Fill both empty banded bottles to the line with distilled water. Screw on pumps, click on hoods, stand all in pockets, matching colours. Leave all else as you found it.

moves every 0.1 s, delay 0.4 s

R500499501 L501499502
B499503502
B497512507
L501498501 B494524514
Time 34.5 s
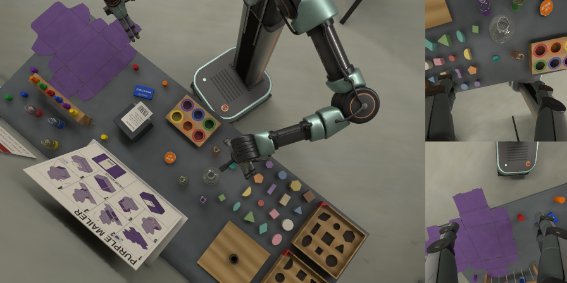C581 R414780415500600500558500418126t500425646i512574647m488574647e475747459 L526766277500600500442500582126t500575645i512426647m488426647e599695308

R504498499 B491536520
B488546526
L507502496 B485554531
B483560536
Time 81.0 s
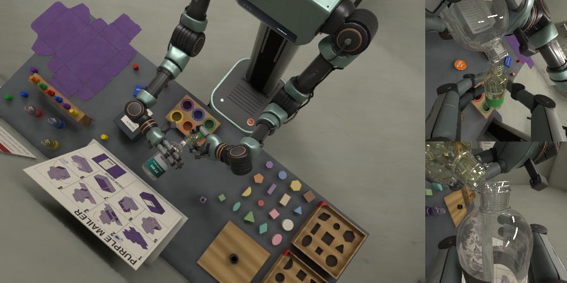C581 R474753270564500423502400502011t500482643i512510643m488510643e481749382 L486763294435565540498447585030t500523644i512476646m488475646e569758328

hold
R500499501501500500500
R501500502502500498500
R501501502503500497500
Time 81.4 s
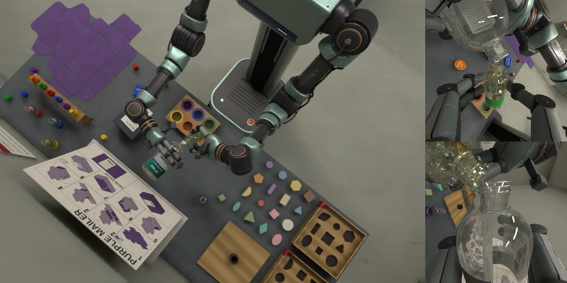C581 R474753270564500423502400502011t500482643i512510643m488510643e481749382 L486763294435565540498447585030t500523644i512476646m488475646e569758328

R501502501504500496500
R500501501504500496500
R500500500503500496500
R500500501503500497500
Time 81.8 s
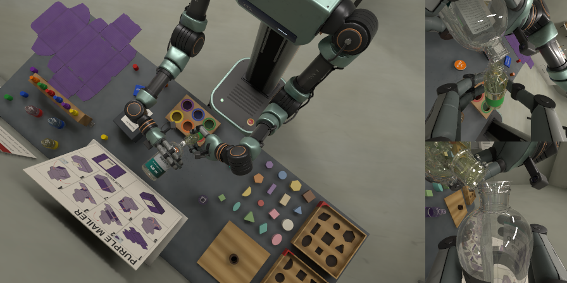C581 R474754270564500423500400500011t500482643i512510643m488510643e481749382 L486763294435565540498447585030t500523644i512476646m488475646e569758328

R500500500503500498500
R500499501502500498500
R500499501502500498500
R500499501
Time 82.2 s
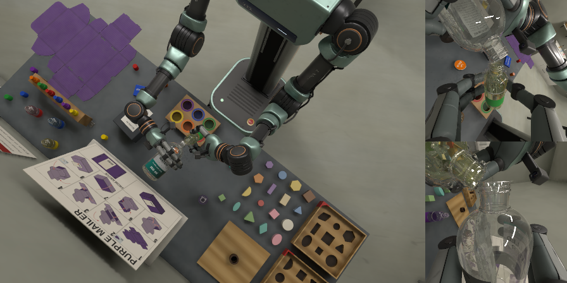C581 R474755270564500423494400495011t500482643i512510643m488510643e481748382 L486763294435565540498447585030t500523644i512476646m488475646e569758328

hold
hold
hold
hold
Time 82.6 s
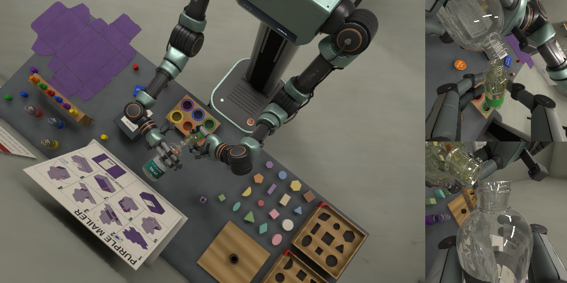C581 R473755269564501423491401492011t500482643i512510643m488510643e480748381 L486763294435565540498447585030t500523644i512476646m488475646e569758328

hold
hold
hold
hold
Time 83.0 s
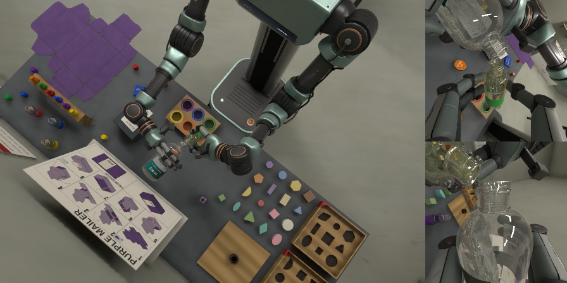C581 R473755269564501423491401492011t500482643i512510643m488510643e480748381 L486763294435565540498447585030t500523644i512476646m488475646e569758328

hold
hold
hold
hold
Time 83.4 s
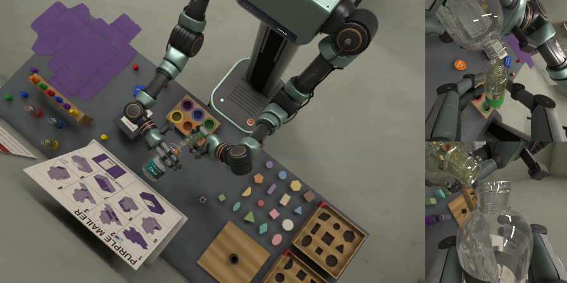C581 R473755269564501423491401492011t500482643i512510643m488510643e480748381 L486763294435565540498447585030t500523644i512476646m488475646e569758328

hold
hold
hold
hold
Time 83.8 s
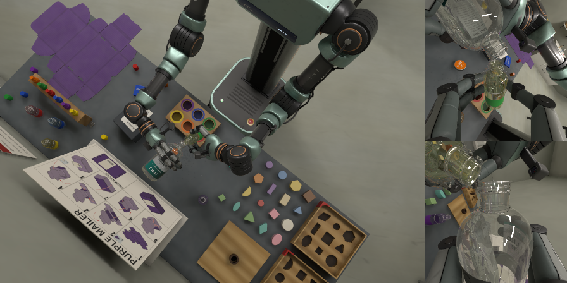C581 R473755269564501423491401492011t500482643i512510643m488510643e480748381 L486763294435565540498447585030t500523644i512476646m488475646e569758328

hold
hold
hold
hold
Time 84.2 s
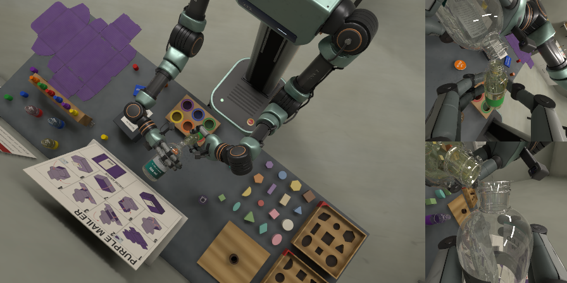C581 R473755269564501423491401492011t500482643i512510643m488510643e480748381 L486763294435565540498447585030t500523644i512476646m488475646e569758328

hold
hold
hold
hold
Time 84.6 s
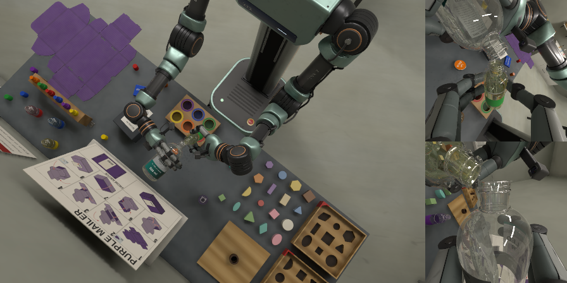C581 R473755269564501423491401492011t500482643i512510643m488510643e480748381 L486763294435565540498447585030t500523644i512476646m488475646e569758328

hold
hold
hold
hold
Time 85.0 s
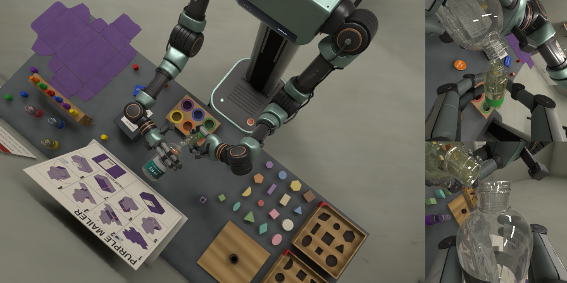C581 R473755269564501423491401492011t500482643i512510643m488510643e480748381 L486763294435565540498447585030t500523644i512476646m488475646e569758328

hold
hold
hold
hold
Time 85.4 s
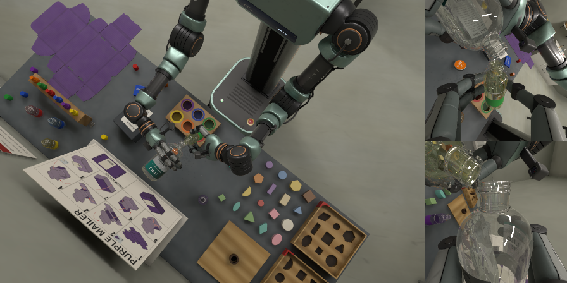C581 R473755269564501423491401492011t500482643i512510643m488510643e480748381 L486763294435565540498447585030t500523644i512476646m488475646e569758328

hold
hold
hold
hold
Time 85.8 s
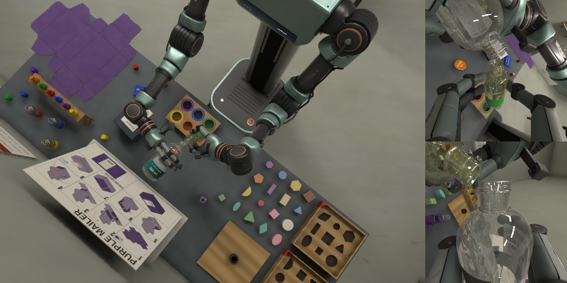C581 R473755269564501423491401492011t500482643i512510643m488510643e480748381 L486763294435565540498447585030t500523644i512476646m488475646e569758328

hold
hold
hold
hold
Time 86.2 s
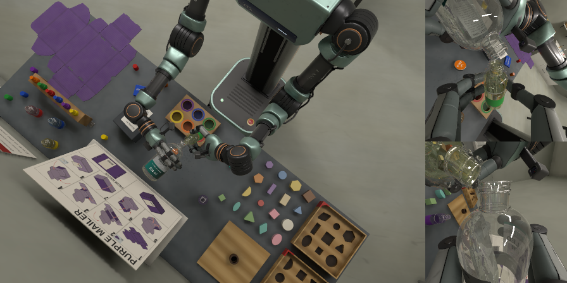C581 R473755269564501423491401492011t500482643i512510643m488510643e480748381 L486763294435565540498447585030t500523644i512476646m488475646e569758328

hold
hold
hold
hold
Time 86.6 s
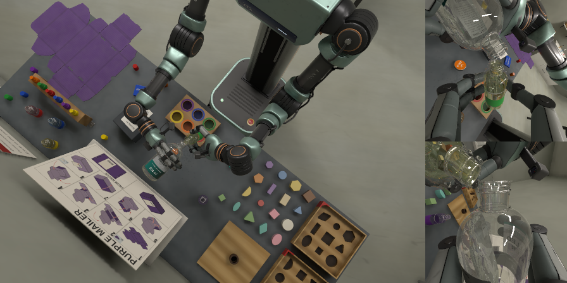C581 R473755269564501423491401492011t500482643i512510643m488510643e480748381 L486763294435565540498447585030t500523644i512476646m488475646e569758328

hold
hold
hold
hold
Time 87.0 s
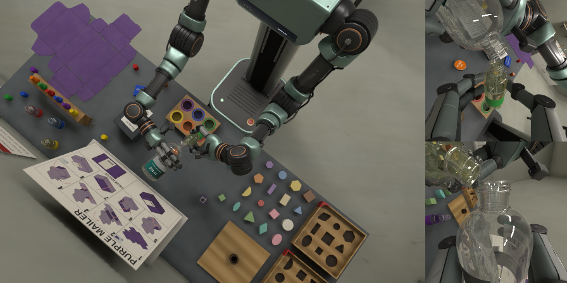C581 R473755269564501423491401492011t500482643i512510643m488510643e480748381 L486763294435565540498447585030t500523644i512476646m488475646e569758328

hold
hold
hold
hold
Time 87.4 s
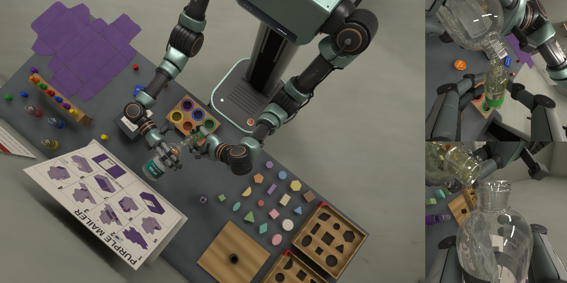C581 R473755269564501423491401492011t500482643i512510643m488510642e480748381 L486763294435565540498447585030t500523644i512476646m488475646e569758328

hold
hold
hold
R501498501501500499500 L501503498498500502500
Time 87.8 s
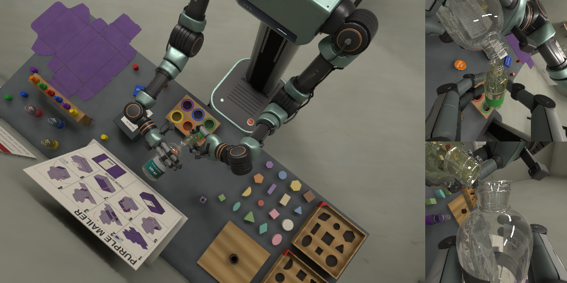C581 R473755269564501423491401492011t500482643i512510643m488510642e480748381 L486763294435565540498447585030t500523644i512476646m488475646e569758328

R500498501502500498500 L501509495497499504500
R499498500503500496500 L502519489494497507500
R499498499505500495500 L503526484491496510500
R498498499507500493500 L500529480488495512500
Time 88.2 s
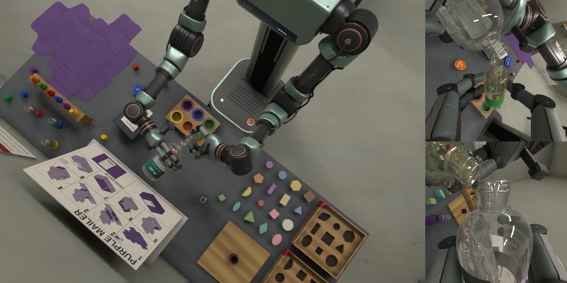C581 R473755269564501423490401491011t500482643i512510643m488510642e480748381 L486763294435565539499447585030t500523644i512476646m488475646e569758328

R498499499509500491500 L496530477487494512500
R497500499510500489500 L491529475486493512500
R496499498510500489500 L487527474486492512500
R496498498510500489500 L485527474486492513500
